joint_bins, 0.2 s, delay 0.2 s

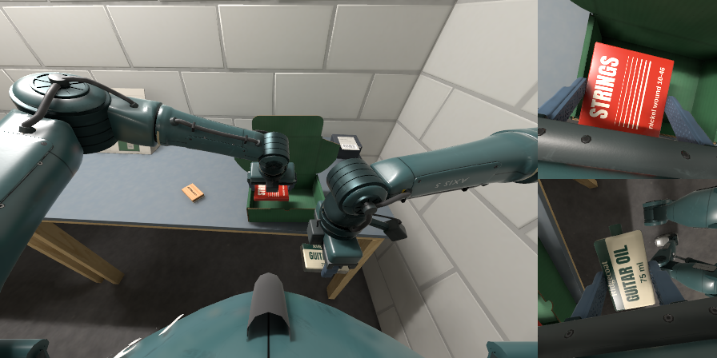R joints 100 40 -103 137 -89 80 6, 286 -118 129, -1 0 -100, -100 0 1, 55. L joints 103 10 -113 94 75 -67 90, 510 -9 118, 42 1 -91, -1 -100 -1, 103. Torso joints 375. Base. Head 0 42. Camera 113 -1 509, 74 0 -67, 0 -100 0

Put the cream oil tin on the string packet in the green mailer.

128 128 128 128 128 128 128 118 128 128 128 128 128 128 128 231 128 128 128 128 128 128
